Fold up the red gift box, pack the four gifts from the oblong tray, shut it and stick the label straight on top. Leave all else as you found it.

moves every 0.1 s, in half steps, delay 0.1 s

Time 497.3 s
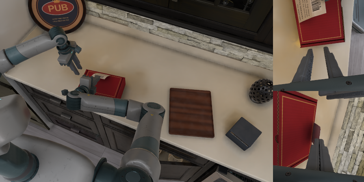C558 R451745426521553582513415551000e519714353 L422750440513599499475503403028e343687392

hold
hold
R505498497
R507498496
hold
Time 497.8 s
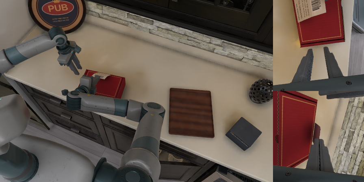C558 R451745426521553582513415551000e519714353 L422750440513599499476503403028e342687392

hold
hold
R498506485
R494516473 L507498496
R493530467 L534504490
R493540467 L567510485
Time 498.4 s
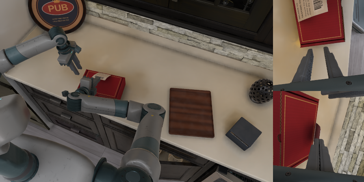C558 R451746424522553582513415551000e520715352 L422750440513599499476503403028e343687392

R497546470 L598514479
R499546473 L613518477
R499548478 L615524476
R496544481 L608532476
R498528488 L583546481
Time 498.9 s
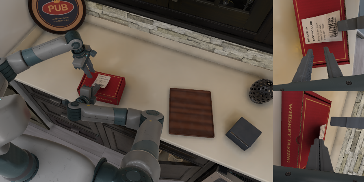C558 R450757418521553582513415551000e519721348 L442754436513599499475502403028e359692396

R498512492500500500515 L554556486
L526550490
L509534495e514510497
R497496495 L502516496
R500494491 L502514496
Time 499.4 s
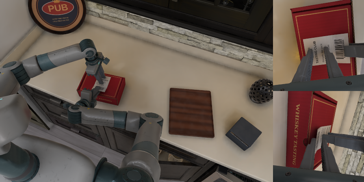C558 R449761417522553582513415551015e518723346 L454764434513599499476502403029e369697396

R504492475e507500501
R511484455499500503500e516504496
R537468444499504507500e541502488
R570456449501508511535e569498479 L502512496
R601454459501510513500e596492471 L502500495
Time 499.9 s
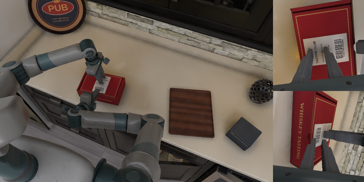C558 R451758410521553582514415551015e521723345 L454764434513599499476502403028e369696396

R616460465502510515500e610490463 L500488488
R622466468502510515500e615486456 L493490460
R622466468503510514500e614480449 L485494433
R618466465502510512500e613474443 L482508436
R613468468502510512500e607470442 L490518462
